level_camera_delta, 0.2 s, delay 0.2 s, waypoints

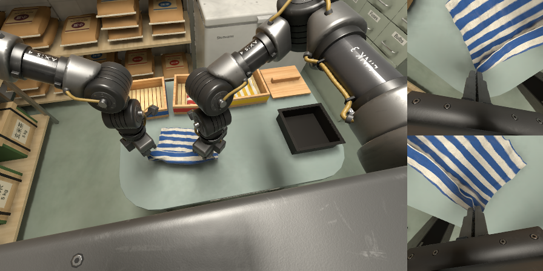R 20 581 260, 0 100 0, 61 0 79, 3. L -193 576 267, 0 100 0, 70 0 -72, 2. Camera 687, 0 87 49, 100 0 0

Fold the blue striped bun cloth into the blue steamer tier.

R513500526500499499498 L513504532500499501498
